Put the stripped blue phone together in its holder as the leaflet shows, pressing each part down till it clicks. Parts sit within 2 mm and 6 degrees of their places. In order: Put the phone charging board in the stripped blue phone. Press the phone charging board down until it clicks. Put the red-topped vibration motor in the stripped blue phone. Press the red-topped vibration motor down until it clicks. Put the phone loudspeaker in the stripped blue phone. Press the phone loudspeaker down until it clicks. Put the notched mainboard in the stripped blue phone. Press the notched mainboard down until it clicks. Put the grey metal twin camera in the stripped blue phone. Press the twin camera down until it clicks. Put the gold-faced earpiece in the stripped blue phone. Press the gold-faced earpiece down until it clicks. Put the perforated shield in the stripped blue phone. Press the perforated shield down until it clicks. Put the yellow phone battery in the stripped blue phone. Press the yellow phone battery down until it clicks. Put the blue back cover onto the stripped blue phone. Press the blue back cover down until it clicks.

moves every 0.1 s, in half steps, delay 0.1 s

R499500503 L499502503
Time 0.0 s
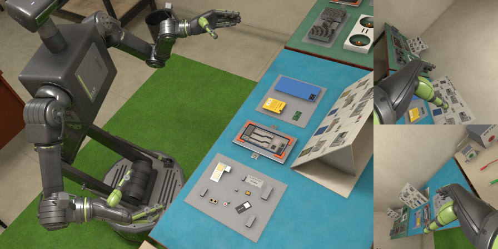C550 R437681353570512571562539432096t515488623i521606624m504606625r487607622l472604602e349727364 L502669495569497428428510431096t515512623i521394624m504394625r487393622l472396602e421735548

B503502498
B510506492
B519513483
B529519475
B538525468
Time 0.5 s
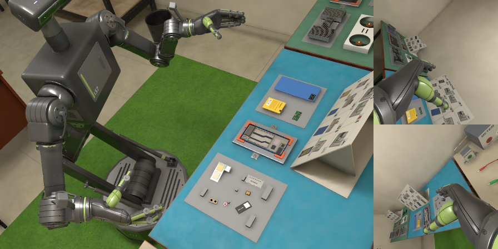C550 R438681352572511568560539430096t515488623i521606624m504606625r487607622l472604602e351726366 L507668492567497426426511433096t515512623i521394624m504394625r487393622l472396602e428735549

B546529462
B551532457
B554533454
B556534453
B556534454
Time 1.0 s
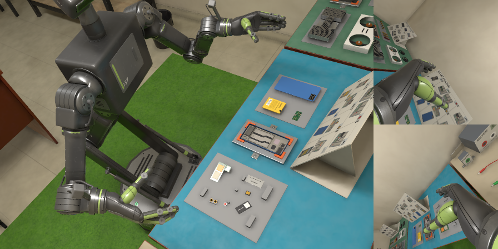C550 R449681350582512557549539422096t515488623i521606624m504606625r487607622l472604602e363726377 L539669478555497416417510446096t515512623i521394624m504394625r487393622l472396602e466735546

B554534455
B549531458
B543527463
B537523469
B528518476
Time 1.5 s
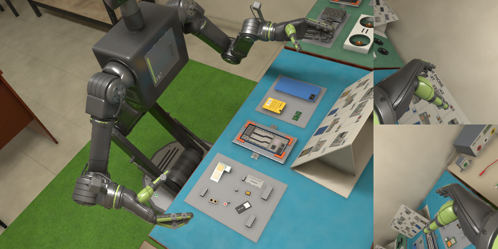C550 R460681346589512543536539415096t515488623i521606624m504606625r487607622l472604602e379726386 L569669459541497409409510459096t515512623i521394624m504394625r487393622l472396602e507735537

B519513484
R493502502 B509506492
hold
hold
hold
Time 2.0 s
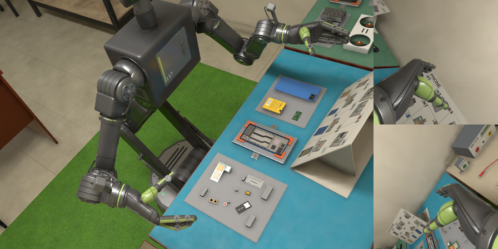C550 R461681345591512539532539414096t515488623i521606624m504606625r487607622l472604602e384727389 L575669453537497407408510463096t515512623i521394624m504394625r487393622l472396602e520735532

hold
hold
hold
hold
hold
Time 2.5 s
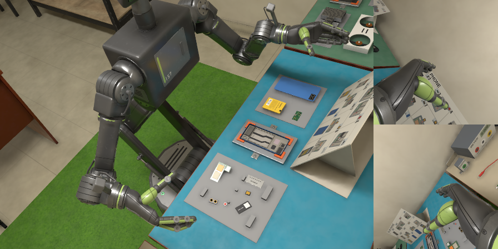C550 R461681345591512539532539414096t515488623i521606624m504606625r487607622l472604602e384727389 L575669453537497407408510463096t515512623i521394624m504394625r487393622l472396602e520735532

hold
E506512
E517538
E531570
E541591
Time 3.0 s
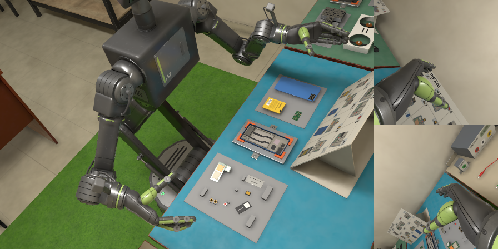C550 R461681345591512539532539414096t515488623i521606624m504606625r487607622l472604602e384727389 L575669453537497407408510463096t515512623i521394624m504394625r487393622l472396602e520735532

E543594
E534574
hold
hold
hold
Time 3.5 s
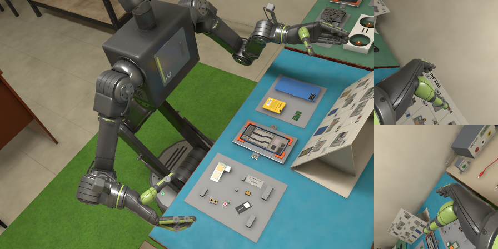C550 R461681345591512539532539414096t515488623i521606624m504606625r487607622l472604602e384727389 L575669453537497407408510463096t515512623i521394624m504394625r487393622l472396602e520735532

hold
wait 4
R502498506502498499500
R505496511505496496500
R508492514507496493500e498496497
R510488520510492490500e495494496
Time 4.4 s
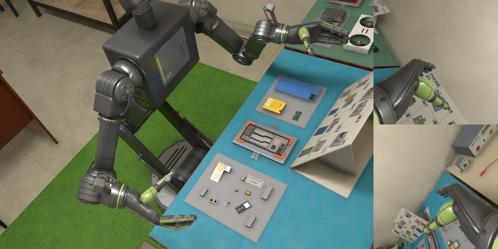C550 R462680346591510541534540415096t515488623i521606624m504606625r487607622l472604602e384727389 L575669453537497407408510463096t515512623i521394624m504394625r487393622l472396602e520735532

R511484526515490489500e496494495
R513480532519488486500e496494495
R514476537523484484500e496494495
R514474539527482483500e496494495
R513468542532480482500e496492495
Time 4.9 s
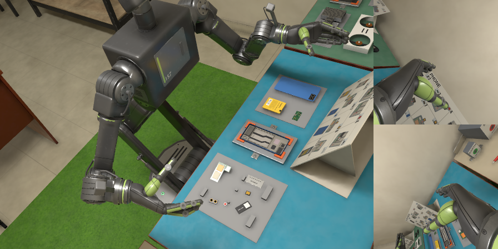C550 R465675353586493550547548426096t515488623i521606624m504606625r487607622l472604602e383726389 L575669453537497407408510463096t515512623i521394624m504394625r487393622l472396602e520735532

R511464546536476479500e495492494
R509460547542474480500e494494495
R504458546548472481500e494494495
R500454544550470481500e495492496
R496452540557466484500e494492495
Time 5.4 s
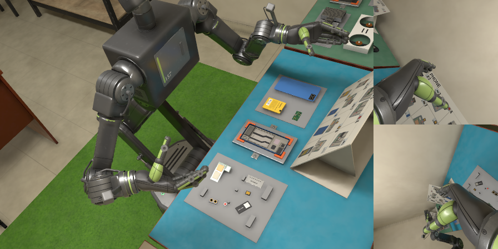C550 R467663365570458558570559459096t515488623i521606624m504606625r487607622l472604602e382725388 L575669453537497407408510463096t515512623i521394624m504394625r487393622l472396602e520735532

R492450533563464484500e494492495
R487450527567462487500e494492495
R486450518569460487500e494492495
R485450506573458489500e494492495
R484452492576456490500e495492494
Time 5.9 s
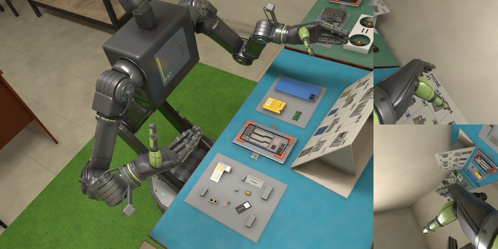C550 R463647371544419539581554522096t515488623i521606624m504606625r487607622l472604602e380724388 L575669453537497407408510463096t515512623i521394624m504394625r487393622l472396602e520735532

R485456476579456490500e494490495
R489464461583458492500e495492496
R494474447584460494500e495492496
R502486437586458497500e494492495
R509500430588458499500e494490495
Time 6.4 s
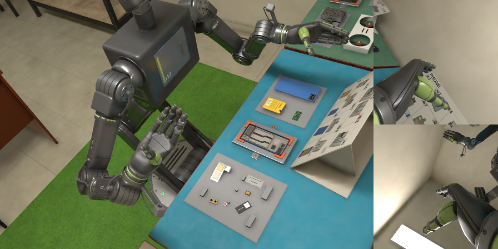C550 R460636360531407483563507577096t515488623i521606624m504606625r487607622l472604602e378722387 L575669453537497407408510463096t515512623i521394624m504394625r487393622l472396602e520735532

R517518428590458502500e494492495
R527534431591456503500e494492495
R534548438590454505500e495492496
R543562447589454507500e495492496
R547574459587456509500e495492496
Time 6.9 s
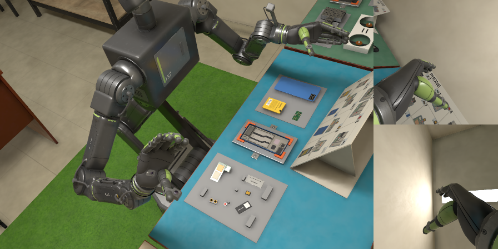C550 R467644339552446434530440574096t515488623i521606624m504606625r487607622l472604602e377720386 L575669453537497407408510463096t515512623i521394624m504394625r487393622l472396602e520735532

R549582472589454510500e495494496
R552588487587454511500e495492496
R553594501585456515500e496492495
R552598517581458520500e495490494
R548604532574460531500e494486492
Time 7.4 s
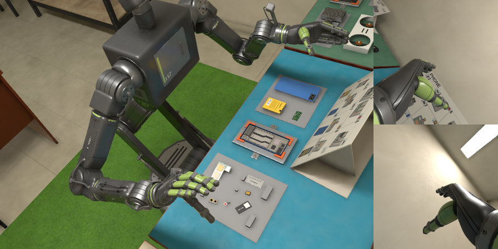C550 R482668333582507444519403515096t515488623i521606624m504606625r487607622l472604602e375717385 L575669453537497407408510463096t515512623i521394624m504394625r487393622l472396602e520735532

R538602546561464540500e493484490
R525592551546468543500e494484492
R513584552536472543500e495482489
R501574553525474541500e493478487
R493566552521474539500e492478489
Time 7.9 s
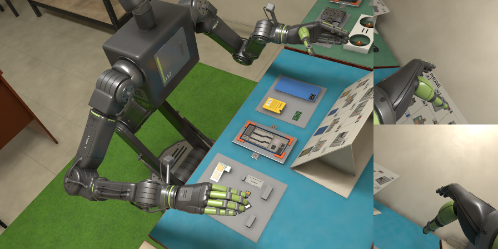C550 R491696346581557488553419477096t515488623i521606624m504606625r487607622l472604602e373713383 L575669453537497407408510463096t515512623i521394624m504394625r487393622l472396602e520735532

R487556551518476536500e493476487
R483550549516478533500e495478489
R481544546514480529500e495480489
R478536541513482528500e496482491
R478530538510484525500e497484492
